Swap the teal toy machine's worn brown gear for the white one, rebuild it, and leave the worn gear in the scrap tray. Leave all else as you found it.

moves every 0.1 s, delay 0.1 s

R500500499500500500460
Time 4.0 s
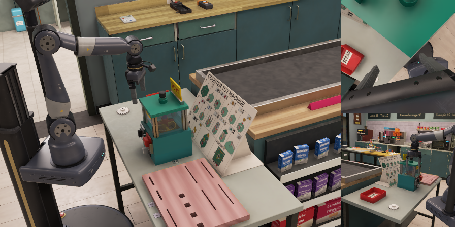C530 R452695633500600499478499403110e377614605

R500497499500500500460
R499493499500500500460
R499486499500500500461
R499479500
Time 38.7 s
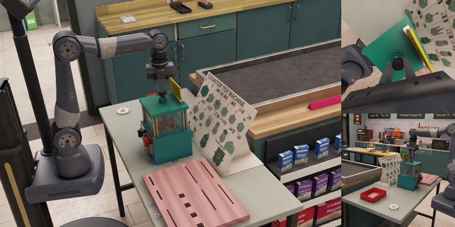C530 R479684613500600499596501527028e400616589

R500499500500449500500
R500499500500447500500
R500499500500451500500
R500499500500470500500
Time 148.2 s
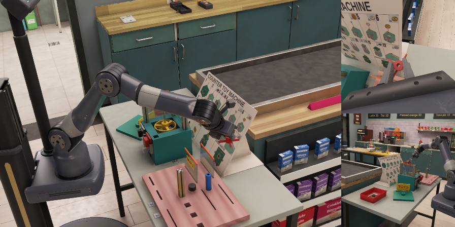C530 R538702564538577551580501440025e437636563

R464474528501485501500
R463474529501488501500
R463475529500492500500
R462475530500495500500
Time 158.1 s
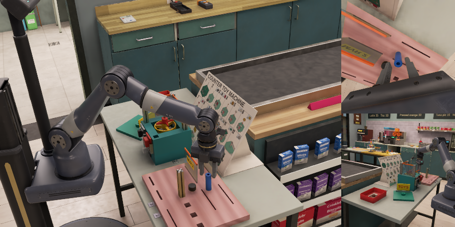C530 R519733538499600499591501459038e445643562

R499510500
R499504500
hold
hold
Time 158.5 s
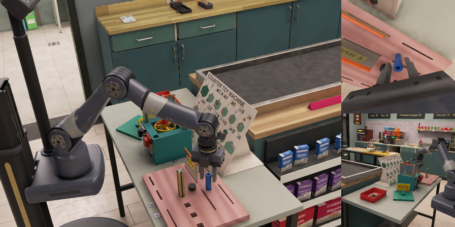C530 R519736538499600499591501459038e446644562

R499499500500500499462
hold
R499499500500500500500
hold
hold
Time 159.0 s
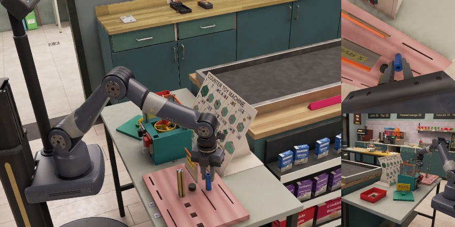C530 R519736538499600499591500459020e446643562

hold
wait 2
R499493500
R499485500
R499472500
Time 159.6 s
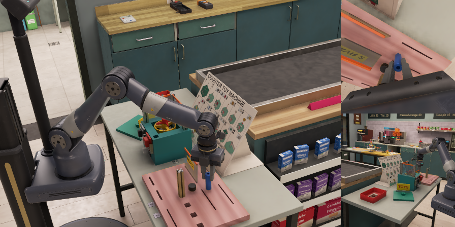C530 R519733538499600499591500459019e445642562

R499463500
R498459502
R496460505500499500500
R491461514500495500500
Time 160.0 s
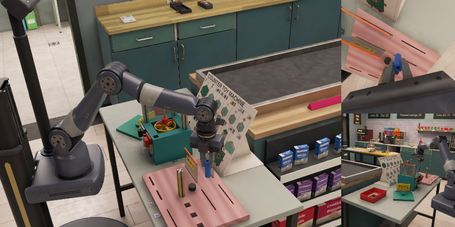C530 R518717539499600499592500460019e440638564

R486461523500492500500
R482462530500490500500
R479465533500488501500
R479467534500488501500
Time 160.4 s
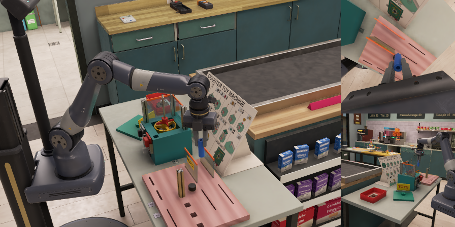C530 R512701551499600499596500474019e431629571

R478467536500488500500
R477468537501488500500
R477469537501489500500
R477471538500491501500
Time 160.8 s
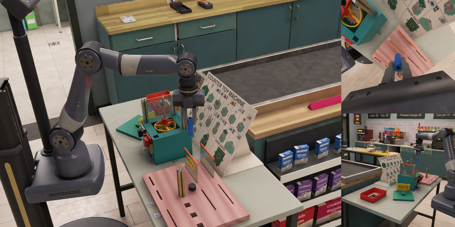C530 R503687568500600499600500491019e420622578

R477471539500494500500
R477473539501497500500
R476473539
R476475539
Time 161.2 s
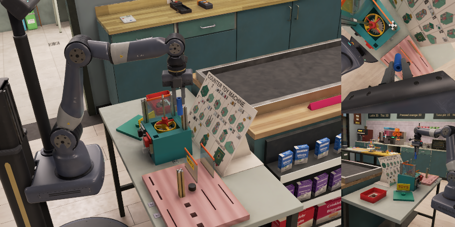C530 R494675585500600499600500497019e410618584

R476476540
R475477541
R476481540
R477487537
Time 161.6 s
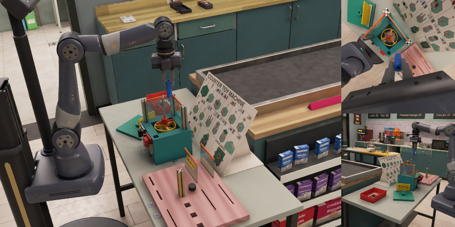C530 R484666603500600499600500497019e402616587

R480494532
R487502520
R494507509
hold
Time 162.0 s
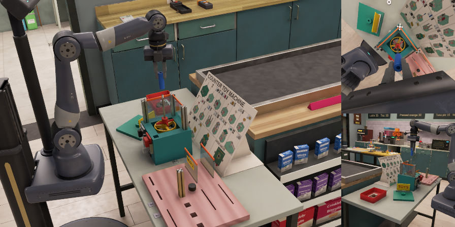C530 R479666613500600499600500497019e399616589

R500501500
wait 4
R500500499
hold
R500500499
hold
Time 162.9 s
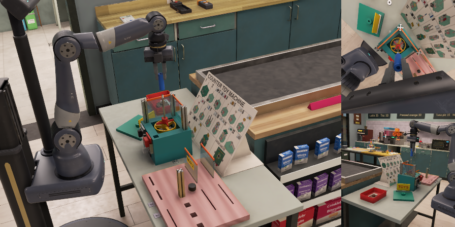C530 R479667613500600499600500497019e399616589

hold
R499510499
R499519499
R500517499
R500511499
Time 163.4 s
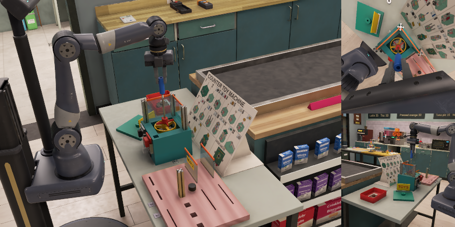C530 R479672613500600499600500497019e399616589

R499511499
R499512499
R500508499
hold
